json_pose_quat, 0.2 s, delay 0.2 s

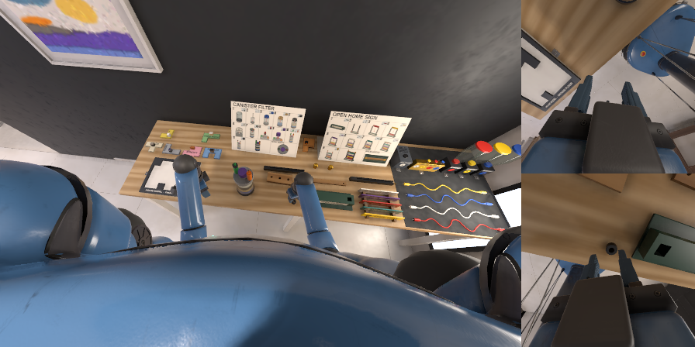R 421 -130 63, 0 1 -100, 45 -89 -1, 38. L 362 305 201, 0 0 -100, -78 -62 0, 56. Base. Camera 93 8 947, 46 6 -89, 13 -99 0
{"right": {"position": [0.421, -0.130, 0.063], "rotation": [0.004, -0.973, -0.232, 0.000], "gripper": 0.038}, "left": {"position": [0.362, 0.305, 0.201], "rotation": [0.001, 0.900, -0.435, 0.000], "gripper": 0.056}, "base": [0.000, 0.000, 0.000]}

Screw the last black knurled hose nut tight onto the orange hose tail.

{"right": {"position": [0.420, -0.137, 0.057], "rotation": [-0.001, -0.964, -0.265, 0.000]}, "left": {"position": [0.362, 0.306, 0.201]}}
